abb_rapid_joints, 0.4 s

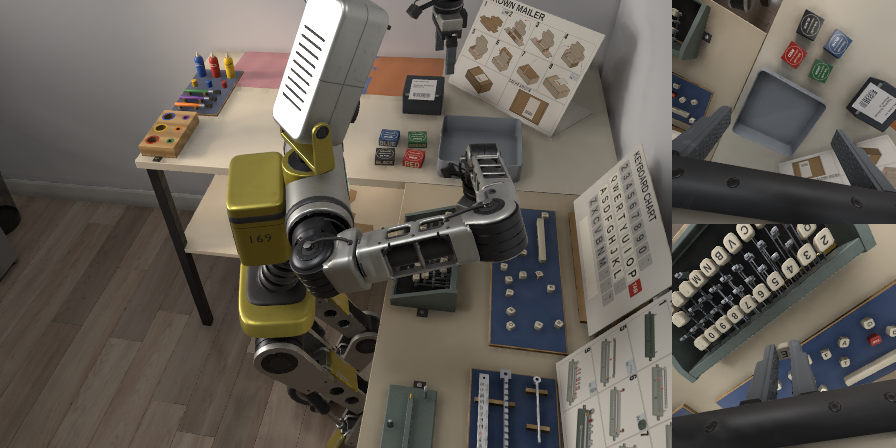R joints 111 14 -109 102 -73 74 -57, 384 -3 96, 1 0 -100, 65 76 0, 14. L joints -13 129 26 88 128 -99 15, 387 392 316, 0 0 -100, 0 100 0, 110. Torso joints 377. Base. Camera 73 -932 1051, 1 73 -69, 99 -7 -7
T_ROB_R: MoveAbsJ [110.7,13.7,-108.6,102.0,-72.8,73.6,-57.2], vmax, fine, tool0;
T_ROB_R: g_MoveTo 13.8;
T_ROB_L: MoveAbsJ [-12.6,129.1,25.8,88.1,128.1,-98.9,14.6], vmax, fine, tool0;
T_ROB_L: g_MoveTo 110.0;
Set_torso [376.8];
Set_base [0.0,0.0,0.0];

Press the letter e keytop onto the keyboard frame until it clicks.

T_ROB_R: MoveAbsJ [109.1,3.0,-103.5,103.5,-73.6,74.1,-66.3], vmax, fine, tool0;
T_ROB_R: g_MoveTo 0.0;
Set_base [-0.1,-0.1,0.0];
